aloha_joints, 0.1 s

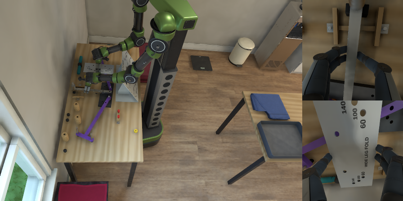R joints -9 -11 96 -35 -101 -66, 362 -238 902, 1 2 -100, 29 96 2, 98, tips 0 -57 146, 12 59 147, -12 59 147. L joints -30 15 54 38 -56 79, 500 -66 843, 25 2 -97, -31 -95 -10, 15, tips 0 15 144, 12 -17 146, -12 -17 146. Torso joints 831. Base. Camera 579 1161 2446, -29 -51 -81, -94 31 15
[-0.530, 0.267, 0.946, 0.666, -0.975, 1.372, 0.12, 0.000, 0.015, 0.144, 0.012, -0.017, 0.146, -0.012, -0.017, 0.146, -0.158, -0.196, 1.669, -0.618, -1.761, -1.150, 0.78, 0.000, -0.057, 0.146, 0.012, 0.059, 0.147, -0.012, 0.059, 0.147, 0.831, 0.000, 0.000, 0.000]

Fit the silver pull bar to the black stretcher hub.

[-0.536, 0.280, 0.902, 0.669, -0.942, 1.354, 0.00, 0.000, -0.013, 0.128, 0.012, 0.010, 0.134, -0.012, 0.010, 0.133, -0.159, -0.198, 1.674, -0.618, -1.764, -1.151, 0.66, 0.000, -0.017, 0.142, 0.012, 0.026, 0.146, -0.012, 0.025, 0.146, 0.832, 0.000, 0.000, 0.000]
